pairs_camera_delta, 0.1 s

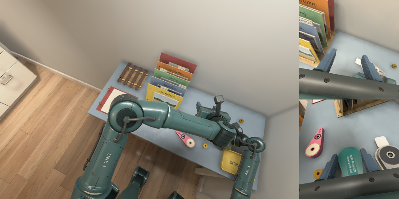R 295 158 758, -72 -14 68, 50 -78 37, 55. L 248 31 648, 12 -35 93, 97 25 -3, 62. Base. Camera 1567, 2 -41 -91

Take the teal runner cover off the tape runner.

R: position x=+0 y=+0 z=+1 grip=+15 | L: position x=+0 y=+0 z=+1 rotation rx=+0.0 ry=+0.0 rz=+0.1 | base forward=+0 left=+0 turn_left=+0.0
